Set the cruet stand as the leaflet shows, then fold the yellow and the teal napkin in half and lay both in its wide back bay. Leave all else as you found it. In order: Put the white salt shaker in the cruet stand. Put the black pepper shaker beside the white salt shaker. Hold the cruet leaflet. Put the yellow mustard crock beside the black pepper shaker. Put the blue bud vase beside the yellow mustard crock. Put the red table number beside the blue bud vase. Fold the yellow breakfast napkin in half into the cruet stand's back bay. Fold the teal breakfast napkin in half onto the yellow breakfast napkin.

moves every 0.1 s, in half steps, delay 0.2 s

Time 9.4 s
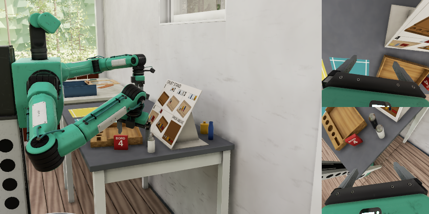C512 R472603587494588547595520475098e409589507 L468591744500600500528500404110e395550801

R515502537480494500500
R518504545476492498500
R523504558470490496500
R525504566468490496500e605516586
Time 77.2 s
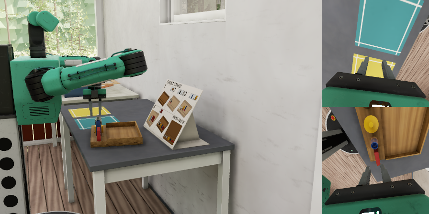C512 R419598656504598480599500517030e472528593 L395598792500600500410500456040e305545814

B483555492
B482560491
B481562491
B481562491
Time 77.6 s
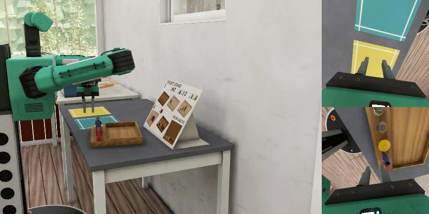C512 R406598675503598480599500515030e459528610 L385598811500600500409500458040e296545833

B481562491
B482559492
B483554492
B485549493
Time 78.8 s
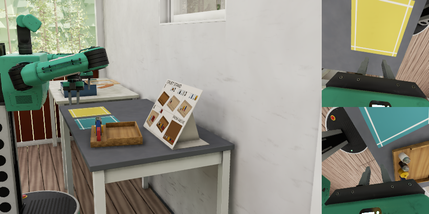C512 R378598718502598479600500509030e425528653 L364598856500600499407500463040e276545886

hold
hold
hold
R499502516502498500510
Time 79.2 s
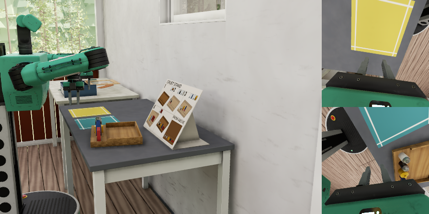C512 R378598718502598479600500509030e425528653 L364598856500600499407500463040e276545885

R501506538502496500500
R503510564504494500500
R505512584506492500500
R504514598506492502500
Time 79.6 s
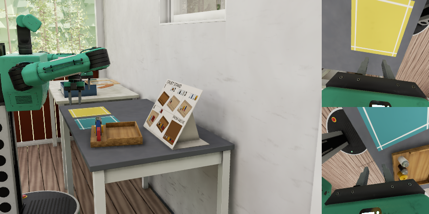C512 R378599724502598480599500511040e426528657 L364598856500600499407500463040e276545885

R504516606508492501500
R504516608508490501500e495514589
R504516606508490501500 L498500498
R504516606508490501500 L498508498
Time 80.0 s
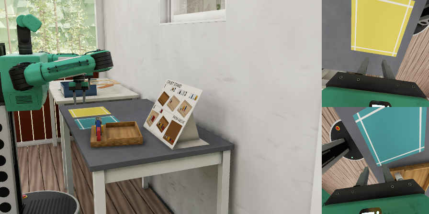C512 R379602747502599485598500517040e427532675 L364598856500600499407500463040e276545885

R506514606510490499500 L498516500
R506514608510490499500 L496528502
R504516608508490501500e478520576 L496540502
R504520606508490501500e476520572 L496554502
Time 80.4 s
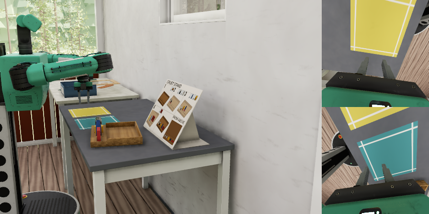C512 R381606771502600490597500525040e424536694 L364601856500600499407500463040e276545885

R506524604508490501500e472524572 L496562502
R506534602508492501500 L496560500
R505542594508492501500 L496550500
R503548570508492501500 L498540498502500500500
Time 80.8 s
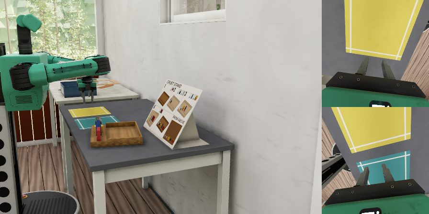C512 R382611794501600495595500532040e418541711 L363614857500600499407499463040e276545885

R501548544506494502500 L498528498
R502540520504496500500 L498518496
R500526506 L498512498
R500512498
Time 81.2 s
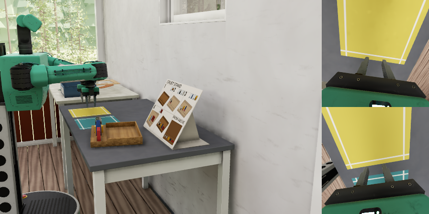C512 R382621808499600499593501537040e413550722 L363622857499600500407499463040e277545886

hold
hold
R498498498
hold
hold
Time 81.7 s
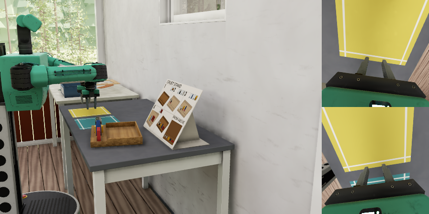C512 R383624809500600500593500537040e412552722 L363624857500600500407500463040e278546886

hold
hold
hold
R500498496 L498498496
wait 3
R498510502 L502510498
R498522504 L502522498
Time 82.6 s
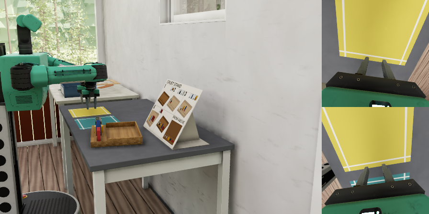C512 R383624808500600500593500537040e412552722 L363624857500600500407500463040e278545886

R498532504e494510506 L502532500
R498536504 L504534500
R498528502 L502528498
R498520498 L500520498
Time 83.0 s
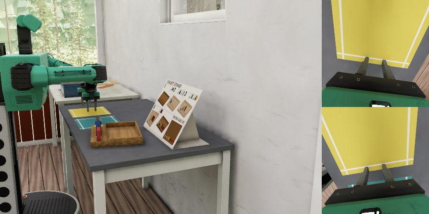C512 R383630810500600500593500537040e411555724 L364630857499600500407499463040e280547887

R498516498 L498516498
R500514498 L498514498
R500508498 L500508498
hold
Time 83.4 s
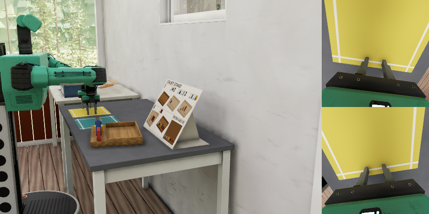C512 R383634810500600500593500537040e411557724 L364634857500600500407500463040e281548887

hold
R500506498500500500490 L498506498500502500490
R500508498500500500490 L498508498500502500490
R500508498500500500490 L500508498500500502490
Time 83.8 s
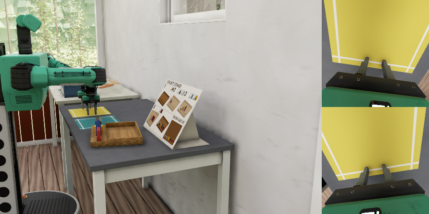C512 R382634810500600500593500537037e411558724 L364634857500600500407500463040e281548887

R500508498500500500490 L500508500500500502490
R502508498500500500490 L500508500500500500490
R502508498500500498490 L498508498500500500490
R500508496500500498494 L498508498500500502490
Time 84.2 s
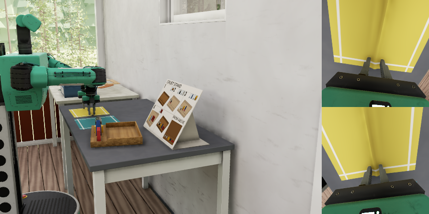C512 R382634810500600500593500537021e411558724 L364634857500600500407501463021e282548887

L498508498500500502490
L498508498500500500494
hold
hold
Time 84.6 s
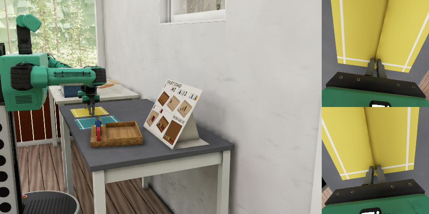C512 R382634810500600501593500537012e411558724 L364634857500600500407500463003e282548887

hold
R502508498
hold
R500500498500500500500 L500500498500500500500
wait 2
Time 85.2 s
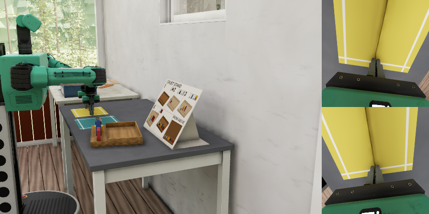C512 R382634810500600500593500538003e411558724 L364634857501600500407501463002e281548887

hold
hold
R500484496500502500495 L498484502500502500500
R501466492500504500500 L496466504500502502500
R500444494 L496444502
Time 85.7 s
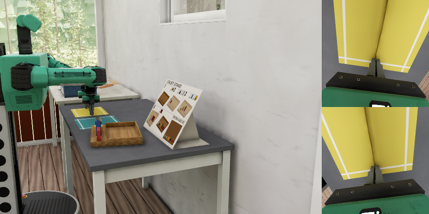C512 R382633810500600500593500537002e411557724 L364633858501600500407501464002e281547887

R500426496 L498428498
R498412496e504450496 L500414498e490494495
R502406494e503442492 L502406496
R509406485 L507404487e500500498
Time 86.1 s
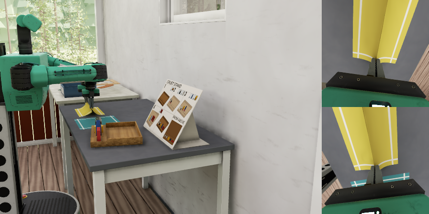C512 R383621809500600501593500536002e412552722 L364621858500600500407500464002e278545886

R514412475 L514410475
R525420458500502500500 L529420458500502500500
R538434443 L540434445
R545454430498502500500 L549454432500502500500
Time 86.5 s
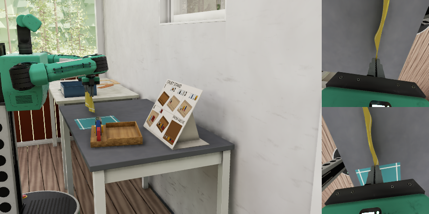C512 R385600805500600501593500536002e414540718 L367600855500600500407500464002e278546886

R550470422498504500500 L556472423500504500500
R552484418e530488417 L560486421
R552494418500504500500 L560494421500502500500
R550498418 L556498419500504500500
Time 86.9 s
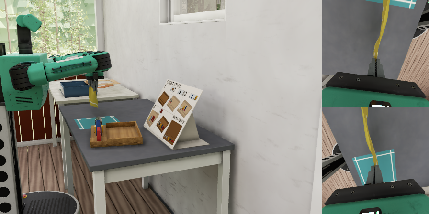C512 R396591790500600500594500534002e421535703 L378591840500600500406500467002e298553890

R550498418498504500500 L556500419500504500500e619524479
R552498418498504500500 L560498419500504500500e616514473
R552498418500504500500 L558498419500504500500e610498467
R552498416500504500500 L558498417500504500500e606484464
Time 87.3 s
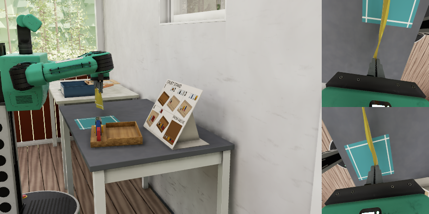C512 R407591773500600500595500531002e426535684 L391591822500600500405500469002e325561887

R550498416500504500500 L556498419500504498500e597478458
R545498414 L554498418500504498500e593482455
R543498412498504500500e493500412 L549498414e588474451
R537498411498504500500e489498415 L543498412500504500500e586476447
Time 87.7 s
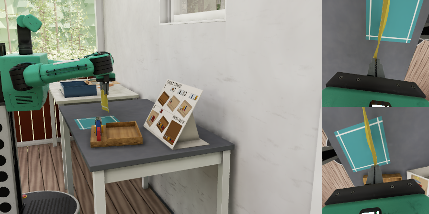C512 R419590754500600501596500529002e428536664 L404590805500600500404500472002e349558879

R533496409500504498500 L539496411e582486440
R527500408500504498500 L535500409498504498500e575496436
R523498404500504500500 L531500407498504498500
R518498402498504500500 L525498406500504500500
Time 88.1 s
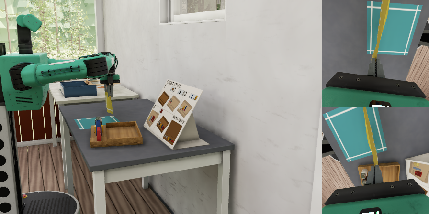C512 R427590735500600501597499526002e425536644 L414590785500600501403500474002e368554867

R515498403498504500500 L521498404500504500500
R511496405500504500500 L517498406
R509496403500504500500 L515498405500504498500
R508498401498504500500e450508420 L515498403500504498500
